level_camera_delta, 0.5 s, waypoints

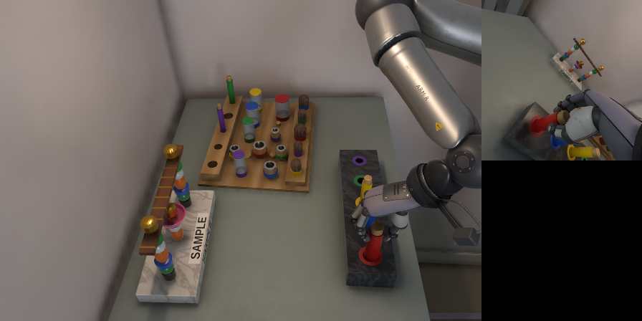R 165 575 413, -2 100 3, -96 -3 27, 17, tips 13 25 104, 20 54 105, 6 55 105, -8 36 47. Base. Camera 687, -7 68 73, 99 10 0

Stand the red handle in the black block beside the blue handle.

R499513500500500500486t500510497i499495498m500495498r500500500
